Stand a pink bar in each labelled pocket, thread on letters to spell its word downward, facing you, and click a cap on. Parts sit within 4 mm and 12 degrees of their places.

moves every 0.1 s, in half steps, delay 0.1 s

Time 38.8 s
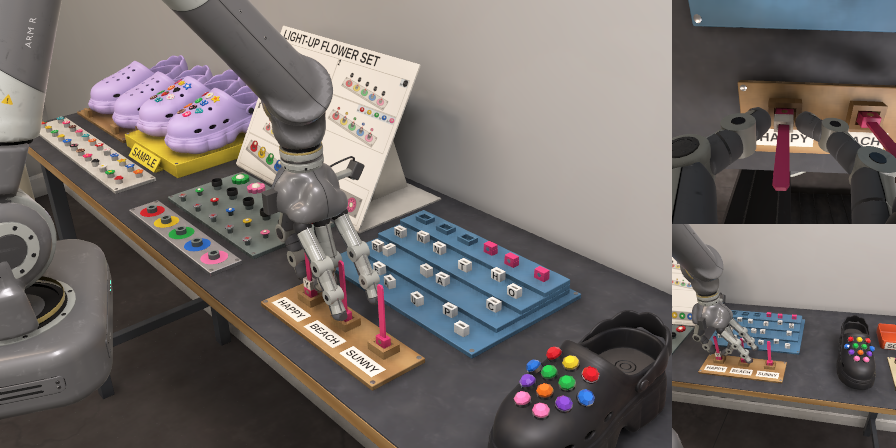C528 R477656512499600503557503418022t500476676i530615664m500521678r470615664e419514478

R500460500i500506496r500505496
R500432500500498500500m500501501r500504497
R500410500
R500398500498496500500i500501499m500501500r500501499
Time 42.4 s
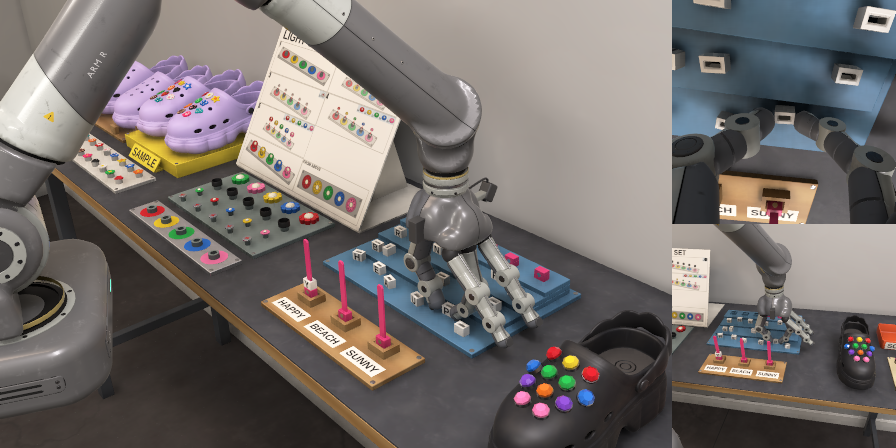C528 R525661496500600501566501425016t500479676i530624657m500518678r470624657e449530481

R500500498t500504499i500493506m500496498r500493506
R500484498m500496499r500492506
R498462500i500493505r500492506
R488434505500502500500
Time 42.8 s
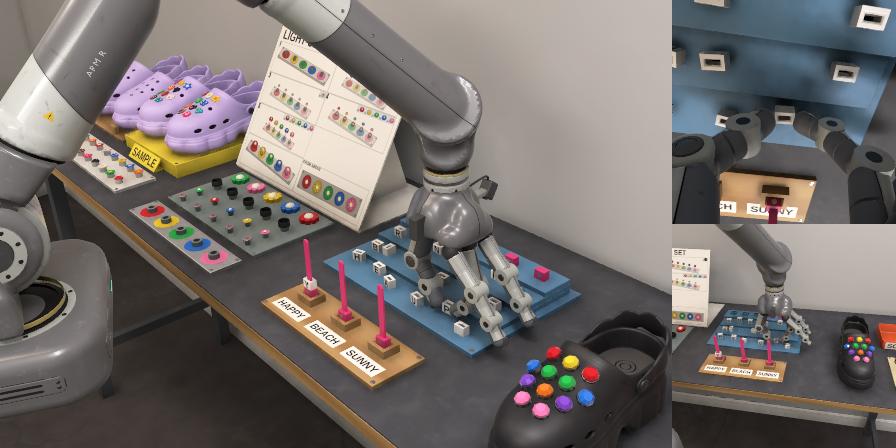C528 R525659496500600500566501424015t500480676i530617663m500518678r470616664e448530481

R473420510500504500500i500495504r500496503
R443432517500504500500
R415454525498504500500
R404466530500504500500
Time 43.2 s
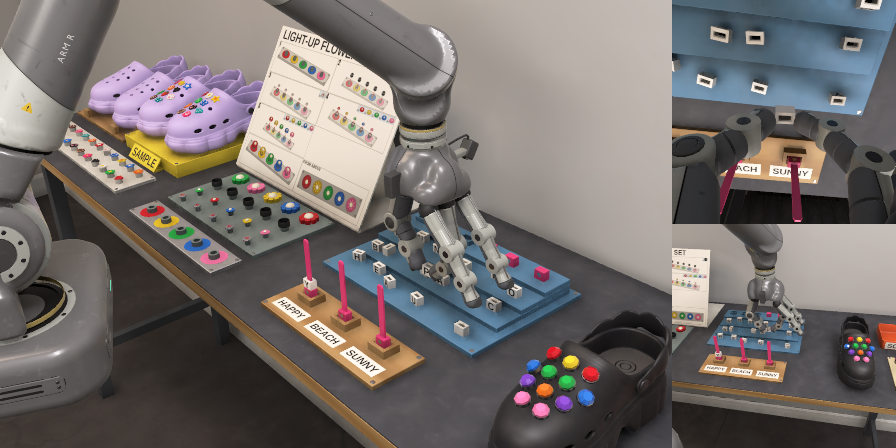C528 R516644498500600501564500423015t500481676i530612667m500518678r470611667e437522479

R404468532500506502500t500502499i500500499m500495498r500499501
R404468530500506502500
R404468530500504502500i500499500
R404468530500504502500
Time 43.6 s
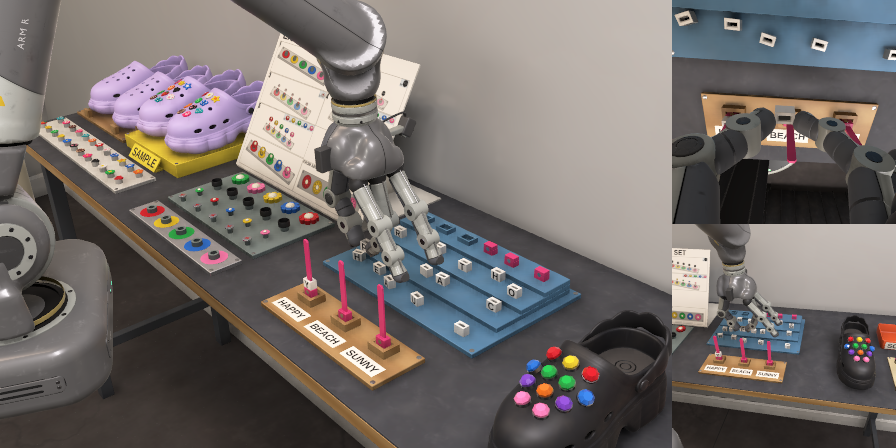C528 R494637505501600501560500420015t500480676i530611667m500518678r470611668e420513475

R411472527
R431478522
R453484515
R476492507
